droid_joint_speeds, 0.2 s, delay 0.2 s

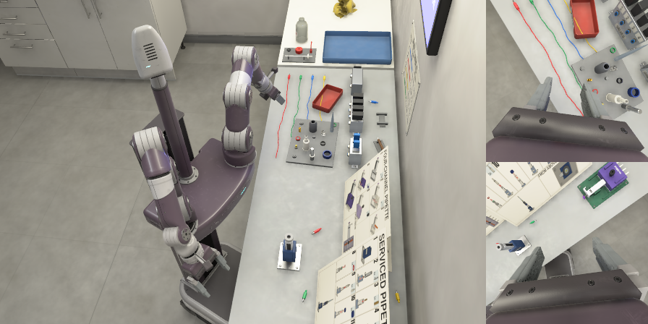R joints 39 -14 11 141 40 28 110, 310 -298 365, 43 4 -90, -2 -100 -5, 94. L joints 113 29 31 92 81 19 65, -60 655 200, 14 48 -87, 96 -27 0, 56. Torso joints 789. Base. Camera 861 -704 1707, -43 48 -76, 82 56 -10

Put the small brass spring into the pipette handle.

[0.06, -0.04, 0.01, 0.02, 0.02, 0.03, -0.07, 0.00, 0.03, 0.01, -0.01, 0.00, -0.03, 0.03, 0.00, 0.40, 0.000, 0.093, 0.032, -0.15]
